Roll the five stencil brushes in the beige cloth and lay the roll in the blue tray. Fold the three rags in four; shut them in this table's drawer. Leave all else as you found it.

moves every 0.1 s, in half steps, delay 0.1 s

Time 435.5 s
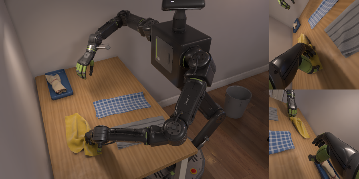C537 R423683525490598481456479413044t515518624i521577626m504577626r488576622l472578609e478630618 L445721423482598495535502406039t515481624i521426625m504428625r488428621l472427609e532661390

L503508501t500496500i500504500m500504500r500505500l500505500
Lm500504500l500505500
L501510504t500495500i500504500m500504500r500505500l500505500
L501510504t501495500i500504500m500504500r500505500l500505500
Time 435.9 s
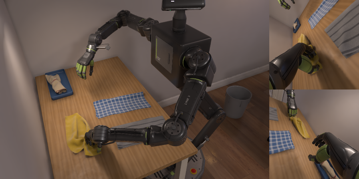C537 R423683525490598481456479413044t515518624i521577626m504577626r488576622l472578609e478630618 L445721423482598495535502407034t514480624i521430625m504432625r488433621l472433609e532661390

L501508504t501494500m500504500l501505500
Lt501499500i500504500m500504500r500505500l501505500
L503508503m500504500r500505500l500505500
L503508503i500504500m500504500r500505500l500504500
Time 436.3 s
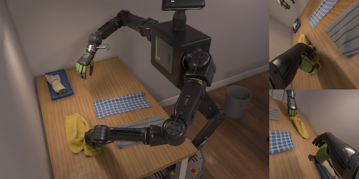C537 R423683525490598481456479413044t515518624i521577626m504577626r488576622l472578609e478630618 L445721424482598495535501406028t514479625i521434625m504437625r488439622l473439609e531661391

L503510503m500505500r500505500l500504500
L503510503i500503500m500505500r500505500l500505500
L503508503i500503500m500505500r500505500
L503510503i500503501m500505500r500505500l500505500
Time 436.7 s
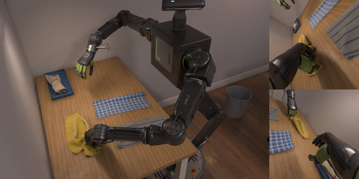C537 R423683525490598481456479413044t515518624i521577626m504577626r488576622l472578609e478630618 L444721425482598495535501407026t514481625i521437625m504443625r488445622l472445609e531661391

L503510503i500503501m500505500r500505500l500505500
L503510501i500504501m500505500r500505500l500505500
L504510500i500505500m500505500r500505500
L504510499i501505500m500505500
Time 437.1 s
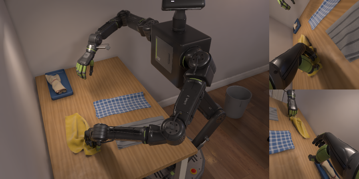C537 R423683525490598481456479413044t515518624i521577626m504577626r488576622l472578609e478630618 L444721426482598495535502406019t515479624i520442625m504448625r488450622l472450609e531662391

L504510499i501505500m500505500
L504510499t500494500i500501500m499500500
Lt501489499i500503499m500501499
L506510498t501484497i499505498m500502498
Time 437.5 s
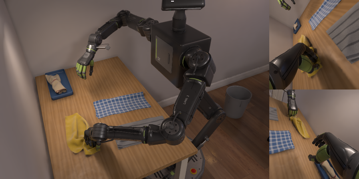C537 R423683525490598481456479413044t515518624i521577626m504577626r488576622l472578609e478630618 L444721427482598496535502406010t515474624i521446625m504452625r488453622l472451609e530662391

Lt501486497i500506498m500504499
hold
L506510498
Lt501493499i500505499
L506510498499500498500
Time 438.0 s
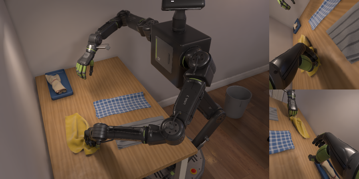C537 R423683525490598481456479413044t515518624i521577626m504577626r488576622l472578609e478630618 L444721427482598495535502407000t515466623i521449624m504454625r488453622l472451609e530662391

hold
Lt501492498i499506498
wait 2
Lt502487496i499508497m501503498
L505510496t502485495i500509497m501504498
L505506496t502484495
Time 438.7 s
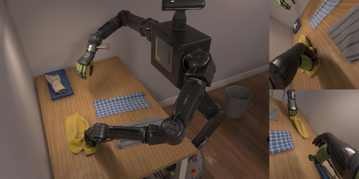C537 R423683525490598481456479413044t515518624i521577626m504577626r488576622l472578609e478630618 L444721427482598495536502407000t514466624i520450625m504454625r488453622l472451609e530662392

L505502496
L506494498i498509496
L506484498
L501472497502498499500t502486495
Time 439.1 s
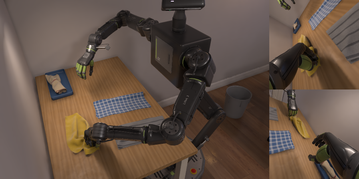C537 R423683525490598481456479413044t515518624i521577626m504577626r488576622l472578609e478630618 L444721427483598495536502407000t514464623i522450625m505454625r488453622l472451609e530661391

L497462499504494499500
L494450500505490496500
L492440501505488496500
L489434500507488495500
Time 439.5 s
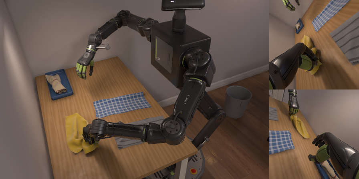C537 R423683525490598481456479413044t515518624i521577626m504577626r488576622l472578609e478630618 L443714427485599497539503408000t514463623i520451625m505454625r488453622l472451609e530659390

L489432500509486494500
L488432503509486496500
L489432504508488499500e493472492
L488428507511488502500i500509497e493472492
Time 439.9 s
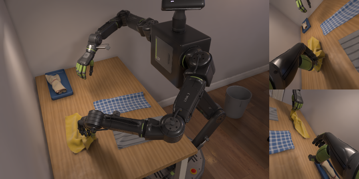C537 R423683525490598481456479413044t515518624i521577626m504577626r488576622l472578609e478630618 L440698427488599502550507413000t514463623i520451625m505454625r488453622l472451609e528652388

L487426510512486504500
L485424510512486504500
L485424512515488505500
L484422515516488507500
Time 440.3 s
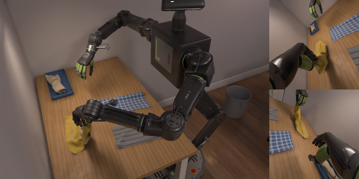C537 R423683525490598481456479413044t515518624i521577626m504577626r488576622l472578609e478630618 L436682430486599509557516420000t515463623i521452625m505454625r488453622l472451609e527647387

L482424515514486508500
L482422515514488508500
L483424517514488508500e489474500
L483422517512488508500
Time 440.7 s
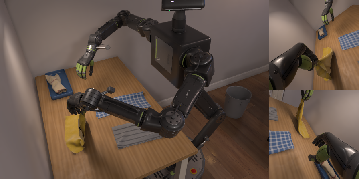C537 R423683525490598481456479413044t515518624i521577626m504577626r488576622l472578609e478630618 L432666434479596518563527428000t515463623i521452625m505454625r488453622l472451609e525643387

L482420520513488510500
L481414522513486510500
L481414522513486510500
L480412525513486512500
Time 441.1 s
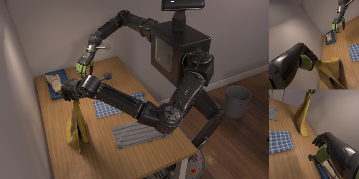C537 R423683525490598482456479413044t515518624i521577626m504577626r488576622l472578609e478630618 L426648438471593524568538437000t515463623i521452625m505454625r488453622l472451609e522637388

L480416525513488512500
L483422524511488511500e482468509
L484430519508490510500e486466508
L489444517507492508500
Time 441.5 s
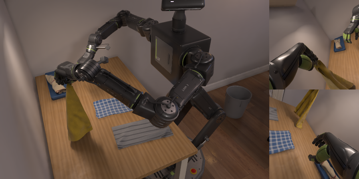C537 R423683525490598481456479413044t515518624i521577626m504577626r488576622l472578609e478630618 L421631444461588529570548447000t515463623i521452625m505454625r488453622l472451609e519631390

L492460512507494506500
L498476505
hold
hold
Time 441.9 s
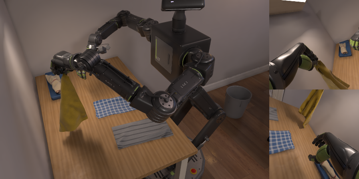C537 R423683525490598481456479413044t515518624i521577626m504577626r488576622l472578609e478630618 L419624446458585531570552451000t515463623i521452625m505454625r488453622l472451609e518629390

hold
hold
hold
hold
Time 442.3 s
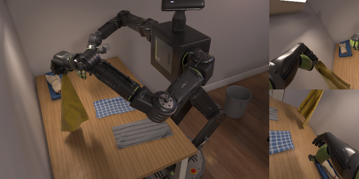C537 R423683525490598481456479413044t515518624i521577626m504577626r488576622l472578609e478630618 L419624446457585531570552451000t515463623i521452625m505454625r488453622l472451609e518629390

hold
hold
hold
hold
